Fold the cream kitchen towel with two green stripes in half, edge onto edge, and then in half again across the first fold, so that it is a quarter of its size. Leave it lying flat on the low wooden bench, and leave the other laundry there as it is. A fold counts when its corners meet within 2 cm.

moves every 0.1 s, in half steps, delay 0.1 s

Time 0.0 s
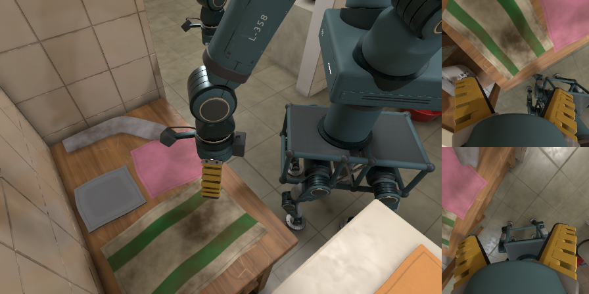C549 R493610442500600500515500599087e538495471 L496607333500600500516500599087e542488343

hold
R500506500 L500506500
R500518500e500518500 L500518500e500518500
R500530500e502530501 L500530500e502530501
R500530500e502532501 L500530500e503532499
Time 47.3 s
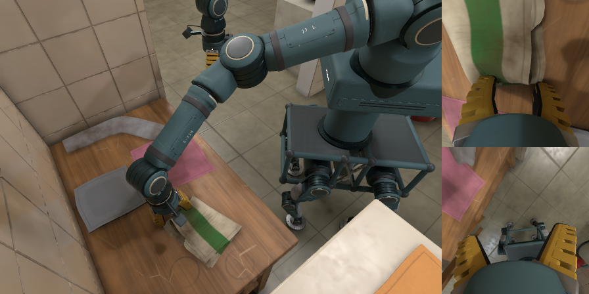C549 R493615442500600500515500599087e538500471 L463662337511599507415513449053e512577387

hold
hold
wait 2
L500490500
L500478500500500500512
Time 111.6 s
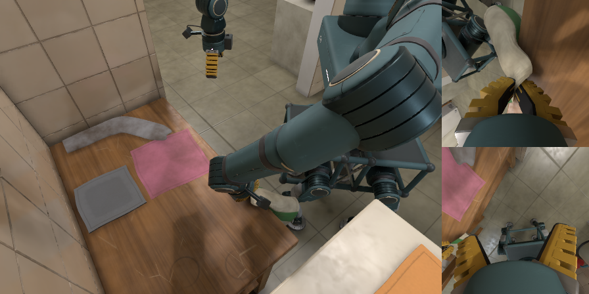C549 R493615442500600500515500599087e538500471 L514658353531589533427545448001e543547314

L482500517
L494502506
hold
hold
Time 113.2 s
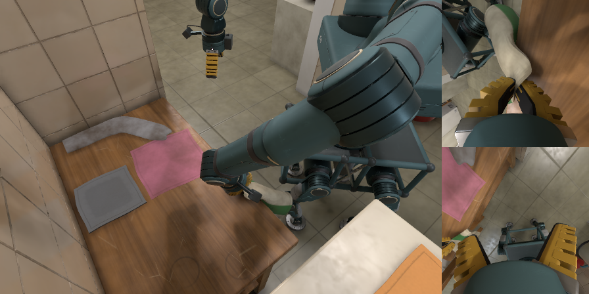C549 R493615442500600500515500599087e538500471 L511658356532589533427545448001e541548315

hold
hold
hold
hold
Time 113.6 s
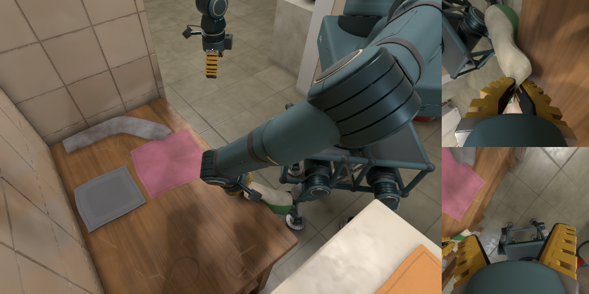C549 R493615442500600500515500599087e538500471 L511658356532589533427545448001e541548315

hold
hold
L487502490499500497500
L476502478498500496500
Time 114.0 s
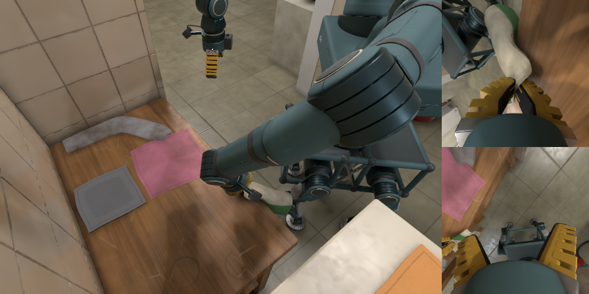C549 R493615442500600500515500599087e538500471 L510658355532589533428545448001e541548315

L465504469498500496500
L461504464498500496500
L458506461498500496500
L459506459497502498500
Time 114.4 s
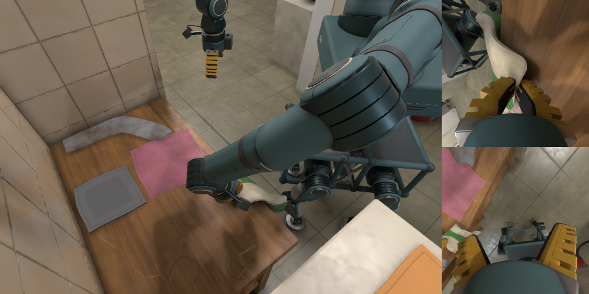C549 R493615442500600500515500599087e538500471 L502659348535588532429547448001e539552317

L459504459495502501500
L461502460492502505500
L461502457490502508500
L463502457489504510500
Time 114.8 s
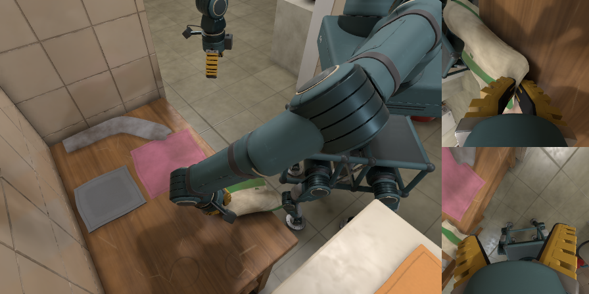C549 R493615442500600500515500599087e538500471 L494659340533591527427542446001e537555319

L463502457488504512500
L463502457488504512500
L467502461489504510500
L474502470490502508500
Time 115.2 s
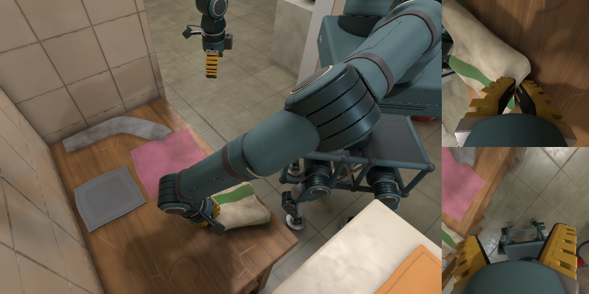C549 R493615442500600500515500599087e538500471 L487659332527594520423534446001e536556320

L483500482494502506500
hold
hold
hold
hold
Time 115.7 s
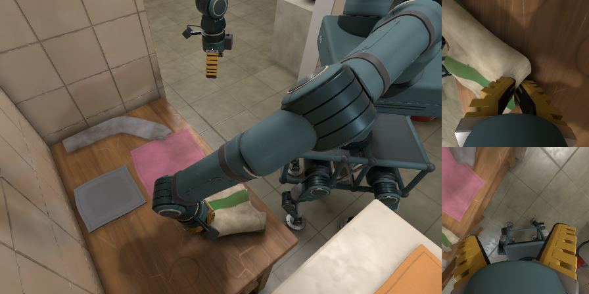C549 R493615442500600500515500599087e538500471 L484659329525596517422530446001e535556321

R507506488495506501500 L508502502501498498500
R517514473488512504494 L514502504502498497500
R530526455480520509500 L517502506503498495500
R539534440474528512489 L519502507505498496500
R546540428468534513500 L521502508505496496500
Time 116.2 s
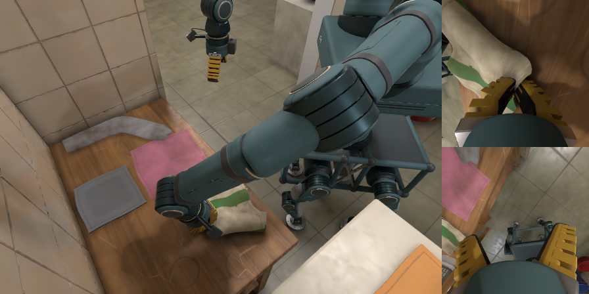C549 R496618437496600492523508597087e538500469 L487660330526595518423532445001e536556320

R549542420466536514489 L519502507503496495500
R549542420466536514500 L519502507503496495500
R546542420467534515497 L519502507503498495500
R547544419469530516500 L519502507503498495500e504494498
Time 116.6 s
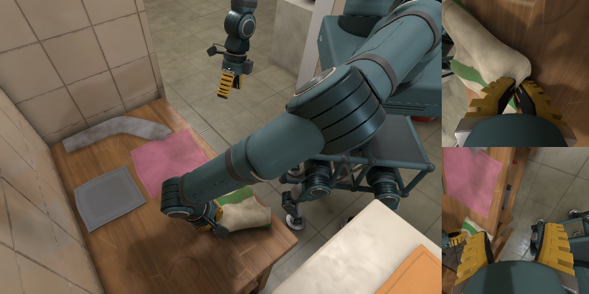C549 R507628419480594471546535582072e537504456 L491660331529593521426536444001e538556318

R544544417471524517500 L516502508503498495500e500496500
R537544420472520518500 L510502503
R535546416474516519500
R534544413479514520500
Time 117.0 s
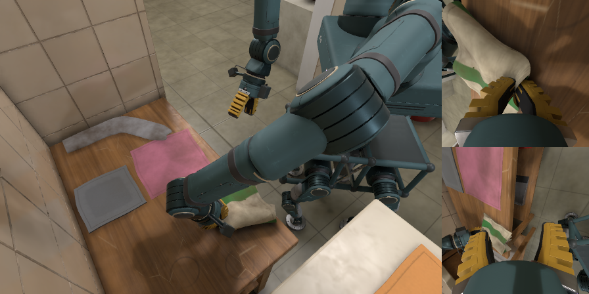C549 R516637402463583458553556564072e537516440 L494660332531592523427539444001e538555318

R534544413480512518500e517572414
R533544415480510518500
R533546415479510520500
R531544418481512519500
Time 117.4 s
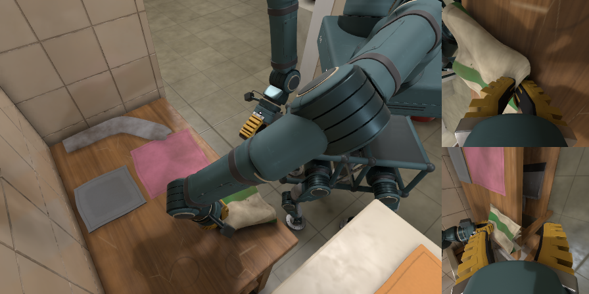C549 R522646385449570450549571550072e540532424 L494660332531592523427539444001e538555318

R531540423482510517500
R525530440486508515500
R516520463490506508500
R508510479495502504500
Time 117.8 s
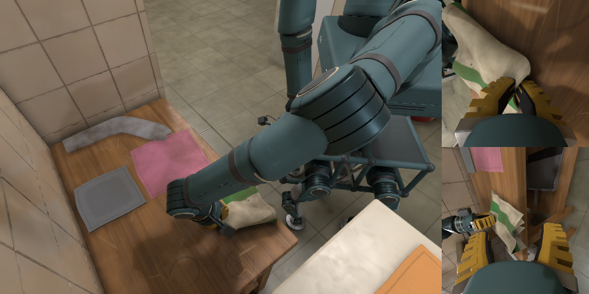C549 R528654370438558447543582538072e545545414 L494660332531592523427539444001e538555318

hold
hold
hold
R491512504500500500496e501506498 L506502506503498499500
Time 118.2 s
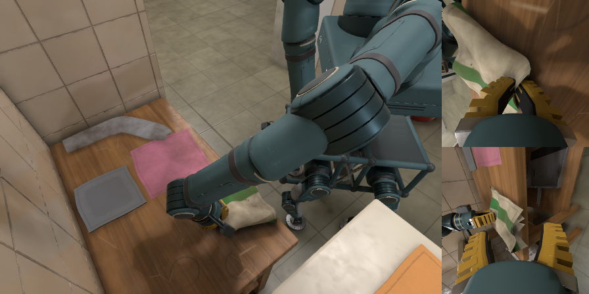C549 R528654369437556446543583537072e545546413 L494660332531592523427539444001e538555318

R484522507 L513502510503496499500
R478532510 L516502512501496498500
R474534512 L515500509501496498500
R472536511500500500493
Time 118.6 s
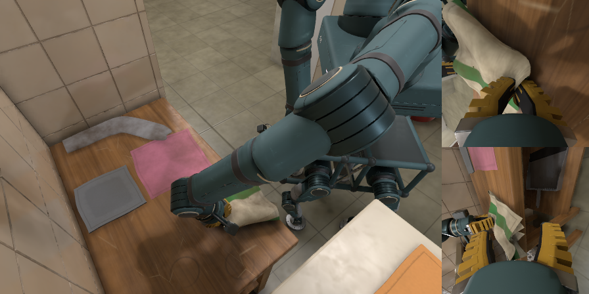C549 R524660370437557446543583537069e544551415 L497660334532591525429540442001e539554317

R471534508500500500488 L503500502
R473526502
R474516493500500500494
R478506486
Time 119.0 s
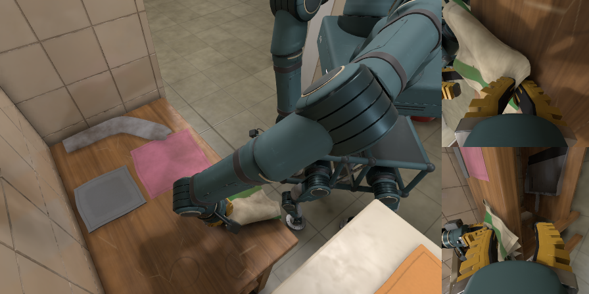C549 R518666371437556446543583537054e543556417 L497660335532591525429541442001e539554317

R482500487
R489498491
hold
hold
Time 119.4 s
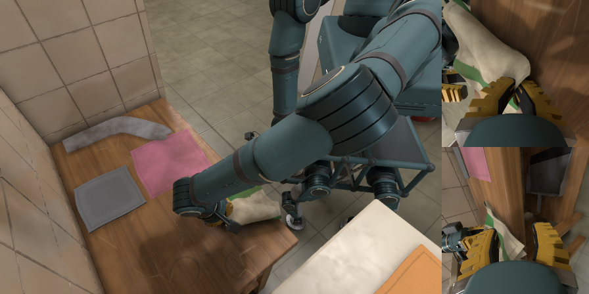C549 R516666369437556446543583537054e543557417 L497660334532591526429541442001e539554317

hold
R498496499500500500473
R498494496500500500460
R498494496500500500460
R499496497500500500460
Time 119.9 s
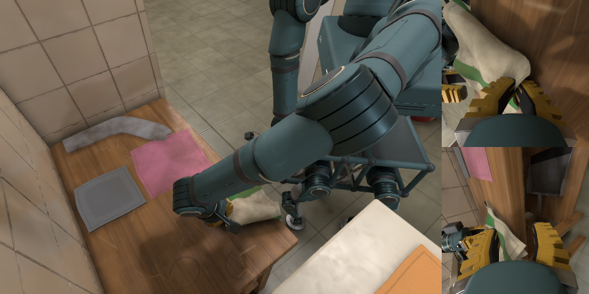C549 R516665368437556446543583537041e543556417 L497660334532591526429541442001e539554317

R500498500500500500472
R500498500
hold
hold
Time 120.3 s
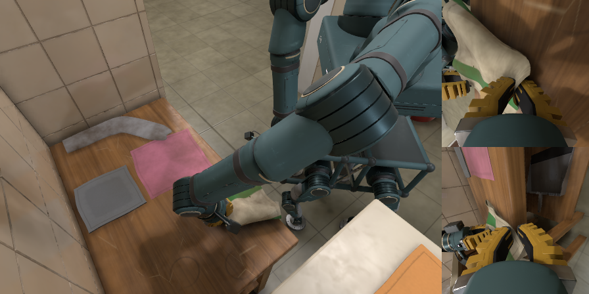C549 R516665368437556446543583537002e543555417 L497660334532591526429541442001e539554317

hold
hold
hold
hold
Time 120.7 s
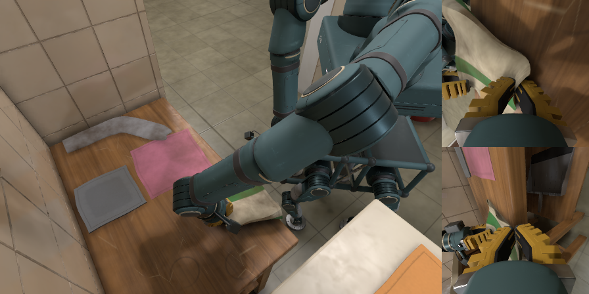C549 R516664368437556446543583537001e543555417 L497660334532591526429541442001e539554317

hold
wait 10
L500498500500500500526
L500492500500500500531
L496480495499500502500
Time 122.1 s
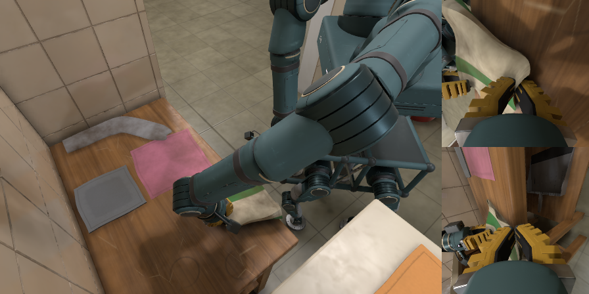C549 R516664368437556446543583537001e543555417 L497660334532591525429541442001e539554317

L494470491497502505538
L492458486494504506500
L495450481492504509526
L515448467487504518500
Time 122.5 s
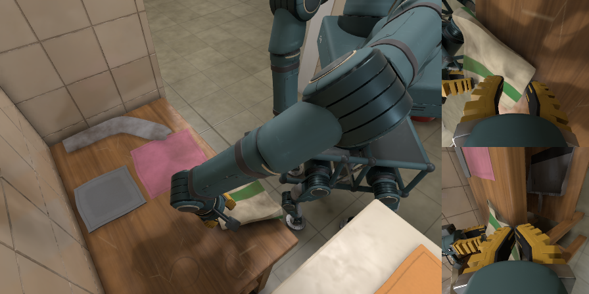C549 R516664368437556446543583537001e543555417 L496653332529593522427537442046e540549316

R500498500 L543450453481504524511
R498486499501500498500e502482497 L561454446478506529500
R497470498502498497500e499462497 L568458443477504530510
R494454499505498496500 L570460442477504530500
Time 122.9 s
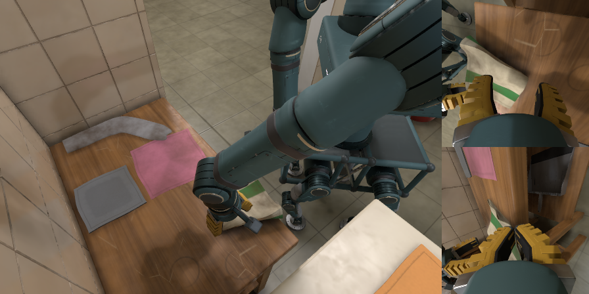C549 R515662368438557446543582537000e543552416 L506642321510599506420512441074e551526312

R495444497506498494500 L567464447479504527504
R491436495506498494500 L552472461485504521500
R490434494504496493500 L533480476491502515500
R485428491507496493500 L516490486
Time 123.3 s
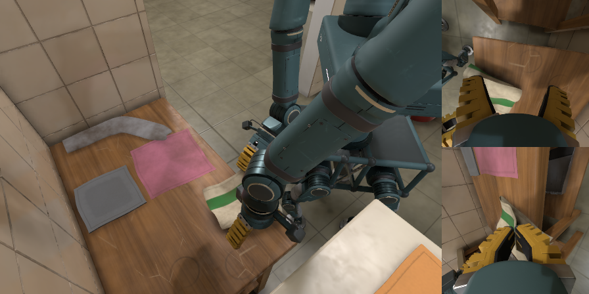C549 R514651368441561447546579541000e543542417 L516637313494600496418493443079e557514313

R482424487507496493500e514420508 L506496494
R478418482506496494500e519420507
R478418482506496494500
R477420484507494493500
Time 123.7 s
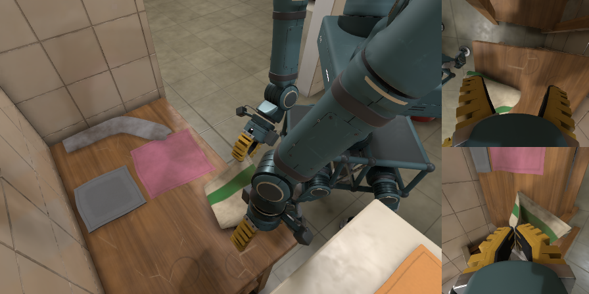C549 R510635365445566448548575546000e545526420 L518636312492600495418491443079e558511314

R478418482507494493500
R476418481507494493500
R476418481506494494500
R475420483506496494500
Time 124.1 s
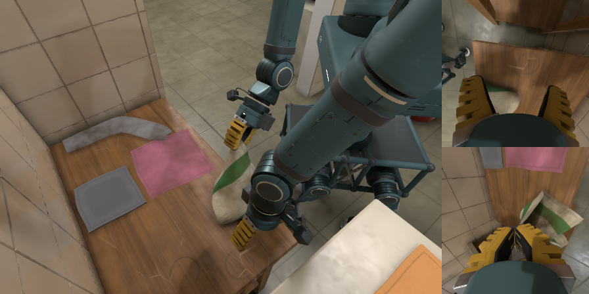C549 R506618361451571450550570551000e549512423 L518636312492600495418491443079e558511314

R476420481506496494500
R477418477507494493500
R476420478508494495500
R476422478508494495500
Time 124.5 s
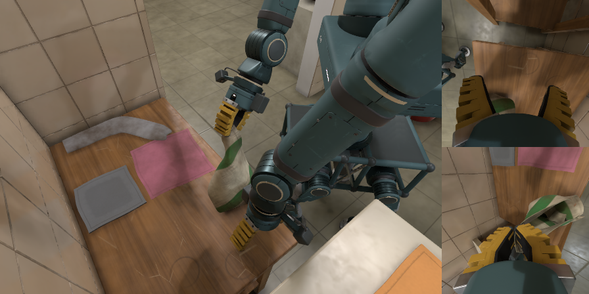C549 R500600357457576452551565557000e557500424 L518636312493600495418491443079e558511314

R474418477506494494500
R474418477506496494500
R476422478508496495500
R479424478508494495500
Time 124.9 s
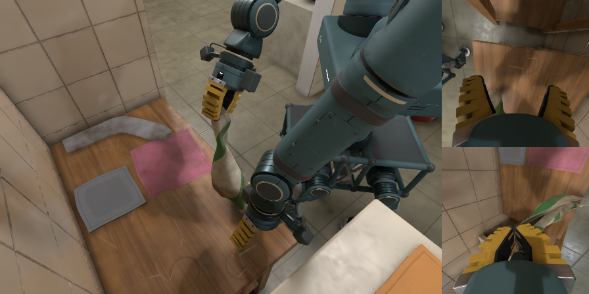C549 R495585353461579453551561561000e562495423 L518636312493600494418491443079e558511314

R478426479505494496500
R481440486504496498500
R486456489504498498500
R493478493
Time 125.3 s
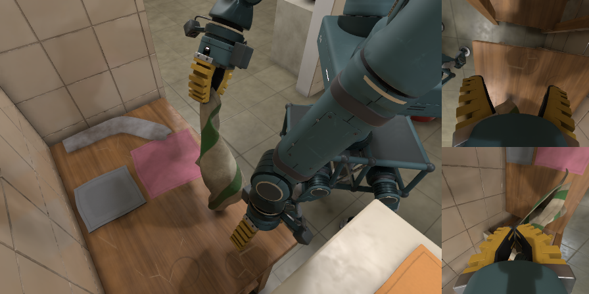C549 R491571349465582455550557565000e565494422 L518636312493600495418491443079e558511314

hold
hold
hold
R501500498
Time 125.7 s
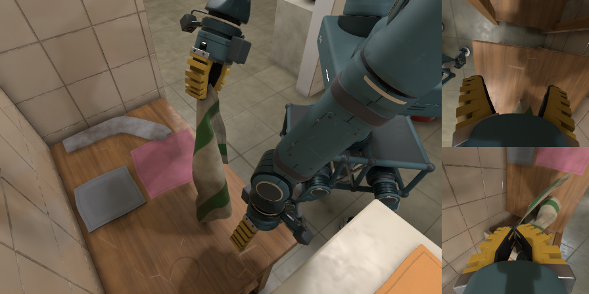C549 R491569348465583456551556565000e565494421 L518636312493600495418491443079e558511314

hold
hold
hold
hold
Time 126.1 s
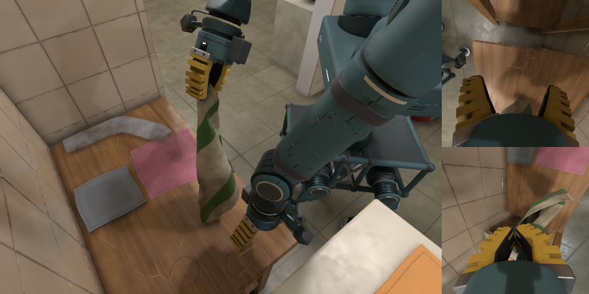C549 R491569348465583456551556565000e565494421 L518636312493600495418491443079e558511314

hold
hold
hold
hold
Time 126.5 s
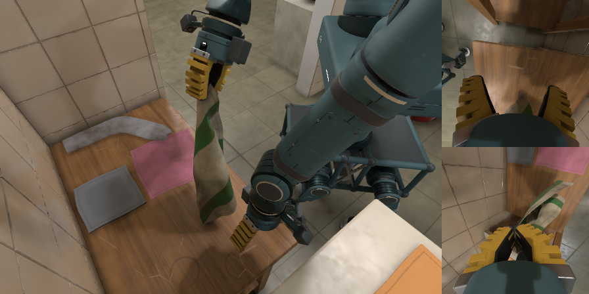C549 R491569348465583456551556565000e565494421 L518636312493600495418491443079e558511314

hold
hold
hold
hold
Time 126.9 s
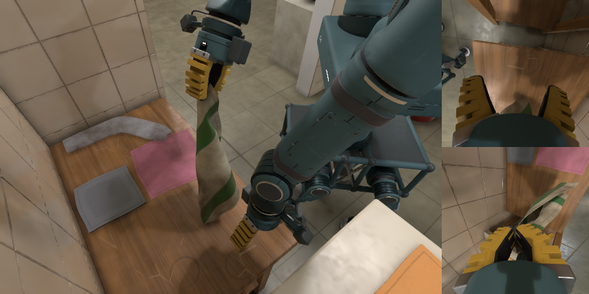C549 R491569348465583456551556565000e565494421 L518636312493600495418491443079e558511314

hold
hold
hold
hold
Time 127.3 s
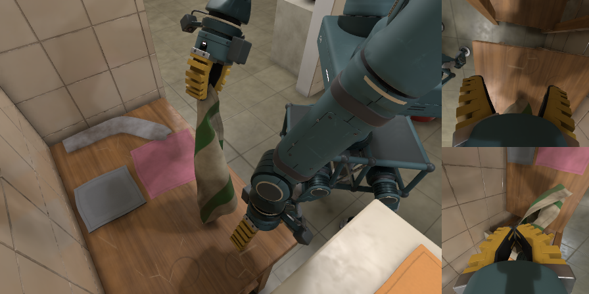C549 R491569348465583456551556565000e565494421 L518636312493600495418491443079e558511314

hold
hold
hold
hold
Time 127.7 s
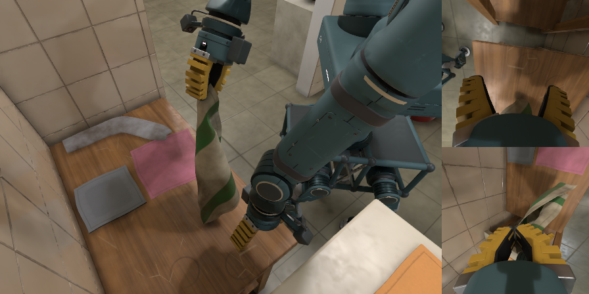C549 R491569348465583456551556565000e565494421 L518636312493600495418491443079e558511314

hold
hold
hold
hold
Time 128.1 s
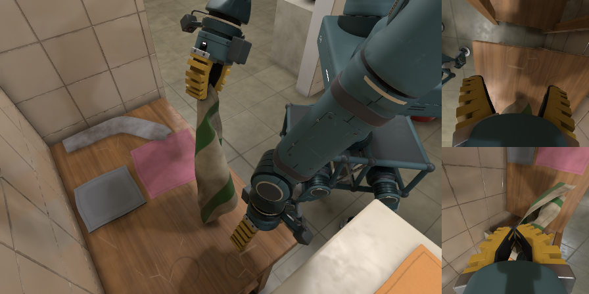C549 R491569348465583456551556565000e565494421 L518636312493600495418491443079e558511314

hold
hold
hold
hold
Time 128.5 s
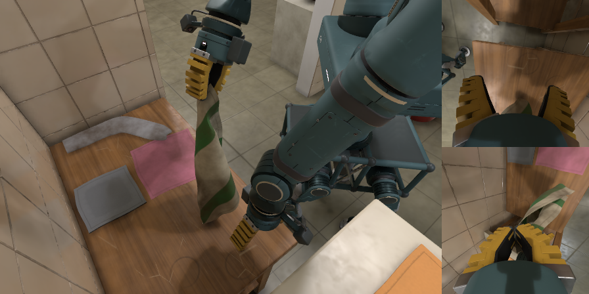C549 R491569348465583456551556565000e565494421 L518636312493600495418491443079e558511314

hold
hold
hold
hold
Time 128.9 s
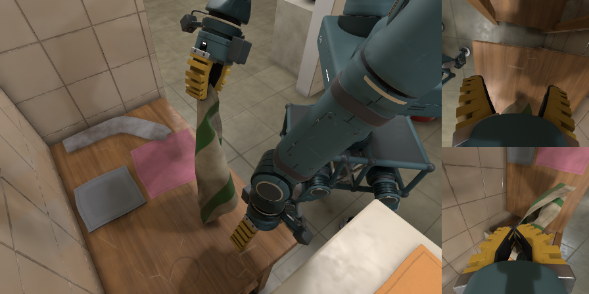C549 R491569348465583456551556565000e565494421 L518636312493600495418491443079e558511314

hold
hold
hold
hold
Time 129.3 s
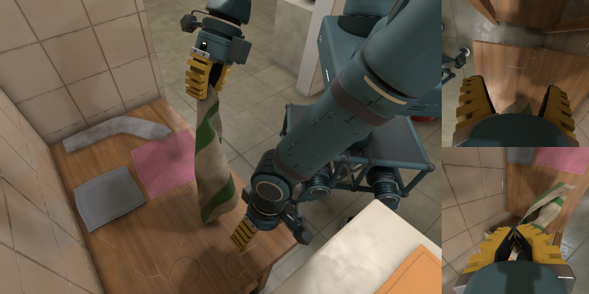C549 R491569348465583456551556565000e565494421 L518636312493600495418491443079e558511314

hold
hold
hold
hold
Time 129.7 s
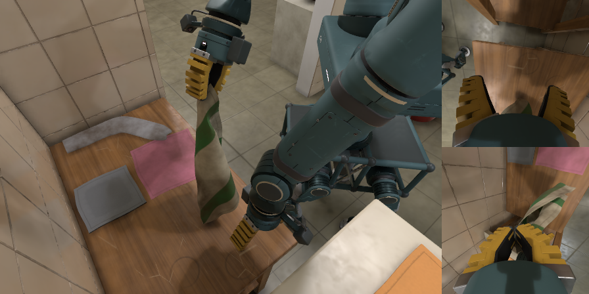C549 R491569348465583456551556565000e565494421 L518636312493600495418491443079e558511314

hold
hold
hold
hold
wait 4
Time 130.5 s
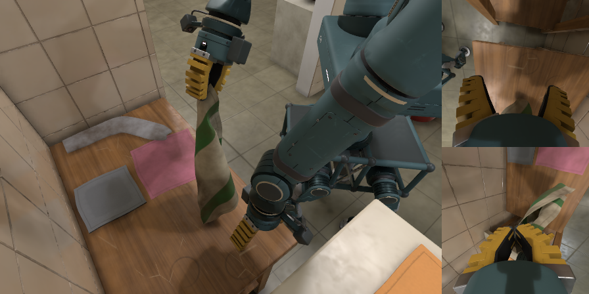C549 R491569348465583456551556565000e565494421 L518636312493600495418491443079e558511314

hold
hold
hold
hold
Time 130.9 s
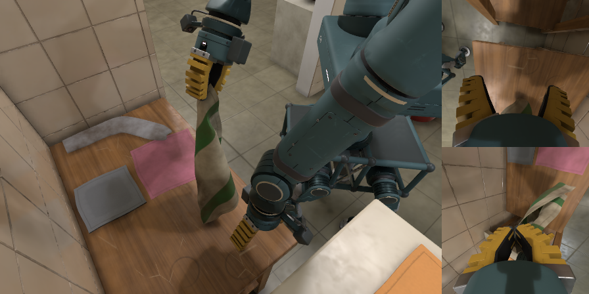C549 R491569348465583456551556565000e565494421 L518636312493600495418491443079e558511314

hold
L501500510492508505494
L503498523488516509482
L504496533486520508500
